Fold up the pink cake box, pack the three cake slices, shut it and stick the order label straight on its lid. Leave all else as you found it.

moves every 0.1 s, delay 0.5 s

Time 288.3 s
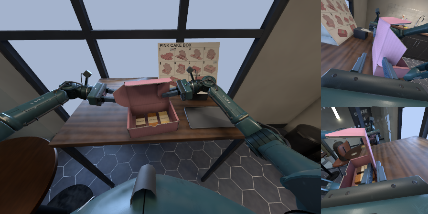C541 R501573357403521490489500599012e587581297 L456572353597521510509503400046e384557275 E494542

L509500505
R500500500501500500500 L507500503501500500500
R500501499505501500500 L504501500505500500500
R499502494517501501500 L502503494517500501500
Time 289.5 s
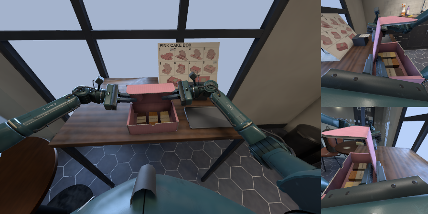C541 R501574353402519499492462592012e591587291 L472574350597519517508541409011e384562274 E494542

R504497503485500499500 L494499501484500499530
R508495504480500499500 L490496502480500498500
R512496504481500499518 L487495503481500498500
R515496505484500499500 L484495503484500499500
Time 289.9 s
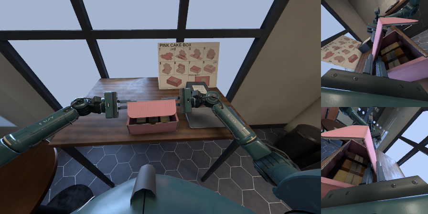C541 R501578348401514507494422563011e592594282 L473578346596513525506579439011e383570266 E494542

R517496504486500499514 L482496501487500499504
R521495505489500499500 L477496501490500499500
R525495505491500499500 L474492500492500501500
R531493506489503500500 L473483498487501505500
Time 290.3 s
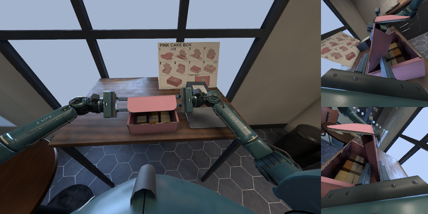C541 R503578349401515505493432573024e593592283 L470577346596515523507568427039e382567267 E494542

R534492506483505502484 L476473494480502511522
R534494506474508503500 L484463490472504517500e497456512
R533495506466511503500 L492456489465504521500e508452526
R533494505463512503500 L503454494463502524500e521452537
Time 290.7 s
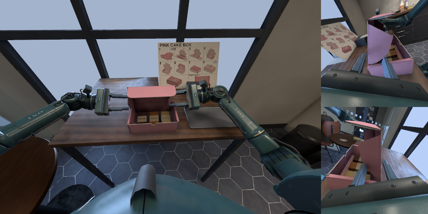C541 R511576351402518502492449586046e597588285 L462575346597518519508551414046e380563266 E494542

R533495505462512504500 L514457500465500525500e535450544
R534496506461512504500 L528467505471499524500e545457544
R534497508460512504500 L540479508477498521500e552466541
R535499512461512505500 L546492509483498516500
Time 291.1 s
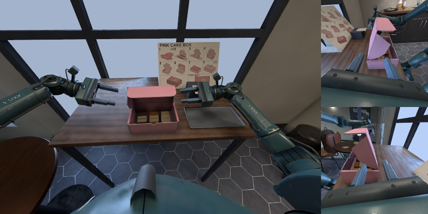C541 R524573353402517504498468595046e604583282 L453566344594532511501530405059e377550268 E494542

R536502515462513507500 L545499508489498512500
R537507519463513508500 L528502504495499506500
R538510523463513509500 L510501501499499502500
R538512524462513509500 L500501501
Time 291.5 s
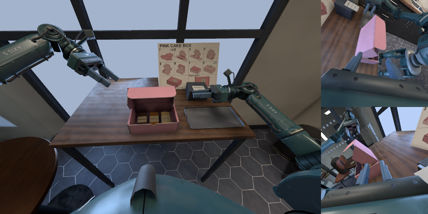C541 R540571356402518513519532593031e614576277 L458547343574564480498472404068e391530286 E494542

R537511524464512508500
R530509519472510506500
R519506512481507504500
R509503506490504502500
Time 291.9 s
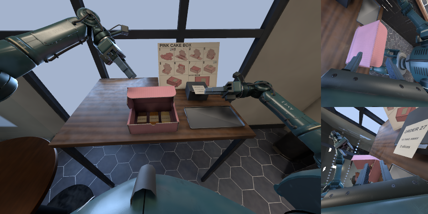C541 R556572362404519522528579554030e618570276 L475545346561572468507455411068e409523297 E494542

hold
hold
hold
R494513502501500500496 L514512497499501499500
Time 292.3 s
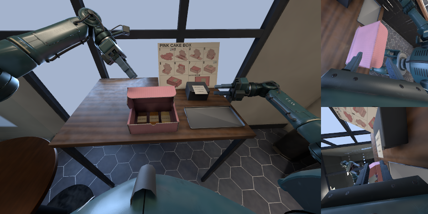C541 R572576372406520529522598503030e616566281 L475545346561573469508455411068e410523297 E494542

R487524505 L528524493498501498500
R482520507 L528527491499501500500
R479509507500500500494 L520524489503501502479
R480503506 L510519488513502505500
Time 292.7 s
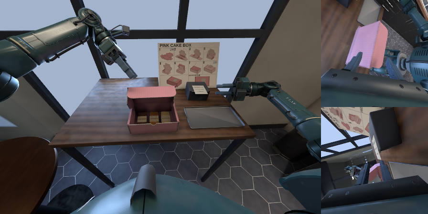C541 R574577374407521530520598493030e616566282 L475545346561573469508455411068e410523297 E494542

R484501505500500500480 L503516489522502508500
R491500503 L501514489527502510500
L500514489528502510496e479484484
L500516489528501509500e480484483
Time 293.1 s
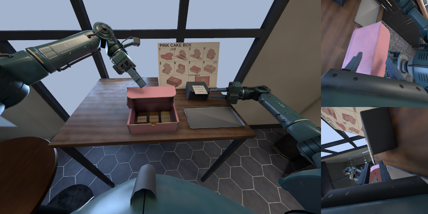C541 R568584376407521530520598494023e613569284 L485554343561572467507454411068e411527298 E494542

L500518489528500506500e481488483
R500503499 L500519489528500504500e483493485
R500501499 L501520489527501503497
R500497496 L501519490523501502500
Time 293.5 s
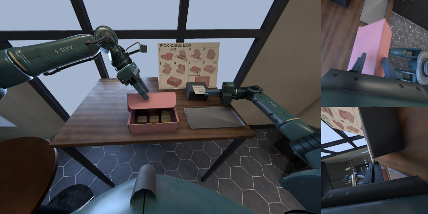C541 R563585378407521530520598494004e611571286 L487560339552584488508481402048e404525294 E494542

R500491493 L501517490518501501500
R501486488 L501515491511501500500
R501484483 L502513492503501499505
R497485476 L501509493493500499500
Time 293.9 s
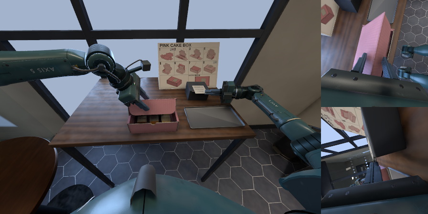C541 R563583378407520530519598494000e611571286 L487569333543585531508531405043e395519287 E494542

R491485470500499501500 L500506493485500498500e502497500
R480490463500498503500 L500506492481500498500e502498501
R470495457501498504500 L500508491479500497500e501504502
R465499455501498504500 L501510492481501497500e503507504
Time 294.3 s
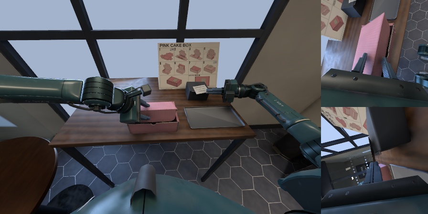C541 R563579374407521530520598494000e614569283 L488576329543576549506551414043e392522285 E494542

R464500456501497505500 L501512493483501498500
R474500468 L501513494483500498500
R487500484501499502500 L500513495485500498500
R495500494 L500506497491500498500
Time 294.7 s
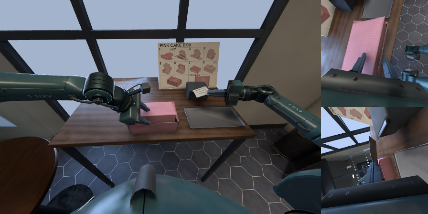C541 R558574362406519529518598494000e622565271 L488578326545583534507535407048e392522285 E494542

L500496500
L500487507500500501500
L500478517501500502460
L499478529501500504460
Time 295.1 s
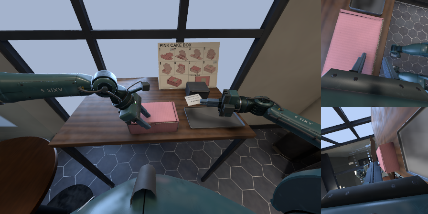C541 R544574343405513527513599496000e628562261 L488584323549587508508505400048e393526287 E494542

L499481538502500504460
L499483541502500504462
L498484539502500504500
L499488527501500503500
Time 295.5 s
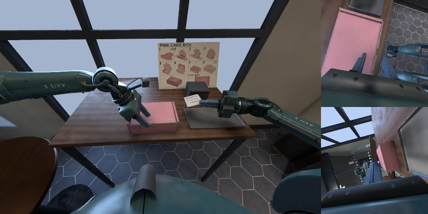C541 R543574343404513527512599497000e628562260 L488581324549587504507500400047e394527288 E494542

L500494513
L500499504
hold
hold
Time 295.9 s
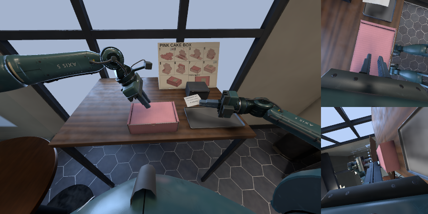C541 R543574343404513527512599497000e628562260 L488573338545589505507502400020e401524293 E494542

hold
R475501495500499501500
R451501489500498502500
R442501487501499502500
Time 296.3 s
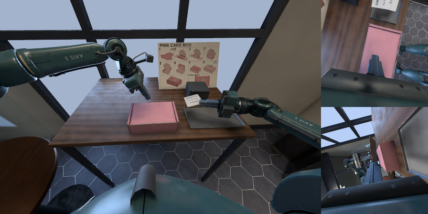C541 R543574343404513527512599497000e628562260 L487570346542590506507503400000e406523295 E494542

R443501487501499502500 L501501500
R444501487501499502500 L507505501
R449502488501499502500 L514511503e512499506
R463506491500499502500 L519514503500499501500e516500508
R478510495 L520514503
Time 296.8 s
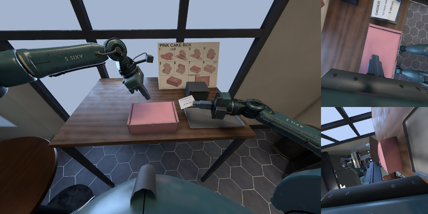C541 R532574340404511525511599497000e625566263 L487570346542590506507503400000e406523295 E494542

R491512499 L517516503
R498511501 L513516503
R499507502 L508517501
R500503502 L502517500
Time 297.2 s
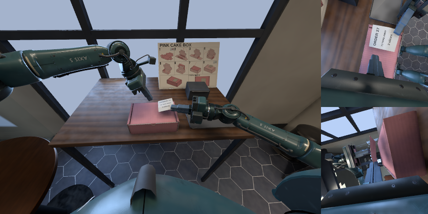C541 R511575335403509524508600498000e618573272 L490572346542590506507503400000e408523296 E494542

R500500502 L499514500
R500499502500500500512 L500509500
R499498500 L500508500
R500498500 L500508500500500500500
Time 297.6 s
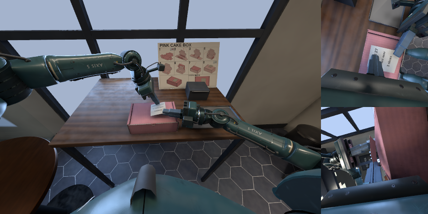C541 R502579334403507523507600498000e615577274 L497578348541591506508503400000e414525300 E494542

R508498501
R518497501 L500507500
R527496502 L500505500
R533494505500500500528 L500500500
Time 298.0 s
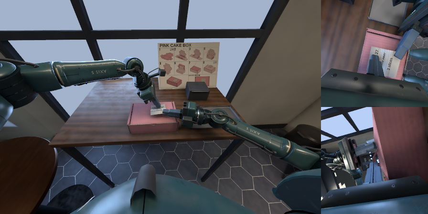C541 R502580335403507524507600498001e614578274 L499584348542591507508504400000e415528301 E494542

R537490512 L500488499
R539485518 L500476497
R540481521 L501478486
R537483520 L502489475500500500520
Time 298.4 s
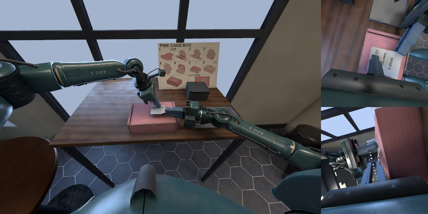C541 R506579335403507523507600498012e616577272 L499584348542590507508504400000e414528300 E494542

R524489513 L502499474
R511495506 L502507478
L501515488e497501499
L500521496
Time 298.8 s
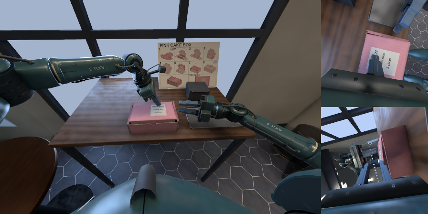C541 R520575338403507523507600498030e621572267 L499580347542591507508504400000e414525300 E494542

L500520500
L500516500
R500500500 L500509500
L499506500
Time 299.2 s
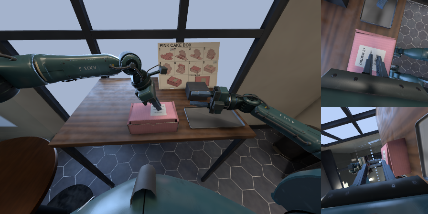C541 R533569345403507523507600498040e623568267 L500577337542591507508504400016e410523298 E494542

L498497500
L494486500
L487474501
L479470500500500500530
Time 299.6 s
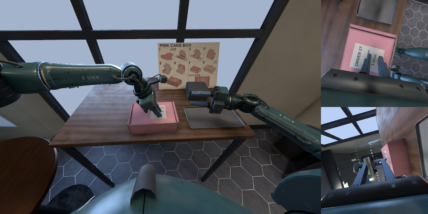C541 R533569345403507523507600498040e623568267 L500584336542590507508504400020e410525298 E494542

L469471501
L461475502
L460477503
L465480502
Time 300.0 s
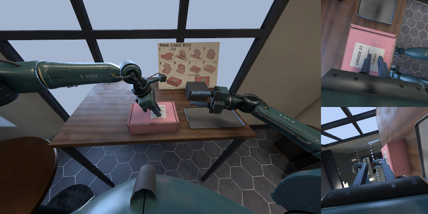C541 R533570345403507523507600498040e623568266 L499583336542591506508503400020e409524297 E494542

L480488501
L494497500
hold
hold
